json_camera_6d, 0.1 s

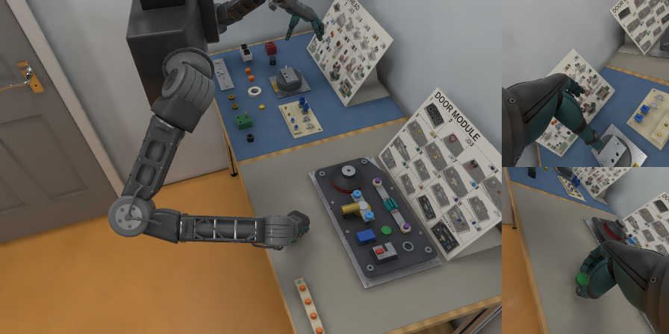R 125 207 1212, 7 64 77, 56 -66 50, 32, tips 15 23 125, 24 70 126, 6 71 125, -10 40 66. L 191 -471 1466, 8 64 77, -99 -2 13, 96, tips 15 12 123, 21 -106 124, 4 -106 125, -13 -107 122. Base. Camera 1097, -8 -63 -77
{"right": {"position": [0.125, 0.207, 1.212], "rotation": [-0.826, -0.392, 0.405, 0.559, -0.663, 0.497], "gripper": 0.032, "thumb": [0.015, 0.023, 0.125], "index": [0.024, 0.070, 0.126], "middle": [0.006, 0.071, 0.125], "ring": [-0.010, 0.040, 0.066]}, "left": {"position": [0.191, -0.471, 1.466], "rotation": [-0.098, 0.769, -0.632, -0.992, -0.023, 0.126], "gripper": 0.096, "thumb": [0.015, 0.012, 0.123], "index": [0.021, -0.106, 0.124], "middle": [0.004, -0.106, 0.125], "ring": [-0.013, -0.107, 0.122]}, "base": [0.000, 0.000, 0.000]}

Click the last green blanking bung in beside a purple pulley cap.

{"right": {"position": [0.125, 0.210, 1.215], "rotation": [-0.826, -0.392, 0.406, 0.559, -0.664, 0.497], "gripper": 0.024, "thumb": [0.015, 0.028, 0.125], "index": [0.024, 0.064, 0.126], "middle": [0.006, 0.066, 0.125], "ring": [-0.010, 0.040, 0.065]}, "left": {"position": [0.191, -0.471, 1.466], "rotation": [-0.098, 0.769, -0.632, -0.992, -0.023, 0.126], "gripper": 0.096, "thumb": [0.015, 0.012, 0.123], "index": [0.021, -0.106, 0.124], "middle": [0.004, -0.106, 0.125], "ring": [-0.013, -0.107, 0.122]}, "base": [0.000, 0.000, 0.000]}
